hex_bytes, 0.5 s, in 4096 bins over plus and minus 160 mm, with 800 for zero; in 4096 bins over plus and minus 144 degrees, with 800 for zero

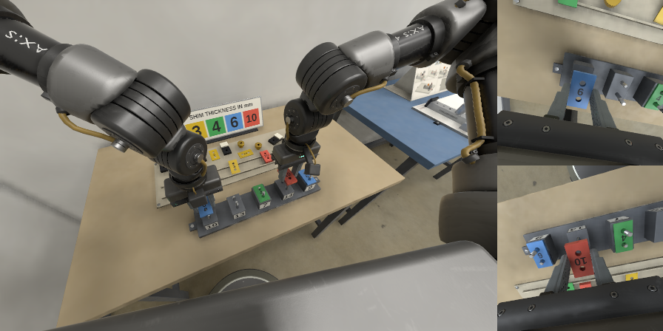R 119 401 295, 0 100 1, -93 0 -38, 33. L -118 404 198, 0 100 1, 93 0 38, 33. Base. Head -10 50. Camera 1363, 0 77 64, 100 0 0

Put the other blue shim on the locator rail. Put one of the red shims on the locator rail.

80A80B8208028027FFFFF7F17FC81F800800800FE9800800800800800
